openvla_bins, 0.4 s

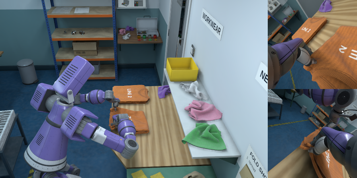R -143 288 1846, -7 74 67, -38 -64 67, 1, tips 16 34 125, 22 50 126, 8 50 125, -13 48 122. L -153 171 2020, -2 86 51, -30 48 -82, 3, tips 16 -33 125, 22 -51 126, 4 -50 126, -13 -48 122. Base. Camera 2141, 1 -83 -56

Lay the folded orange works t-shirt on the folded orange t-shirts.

128 127 128 128 128 128 0 128 128 128 128 128 128 128 128 128 128 128 128 128 127 127 128 128 128 0 128 128 128 128 128 128 128 128 128 128 128 128 128 128 128
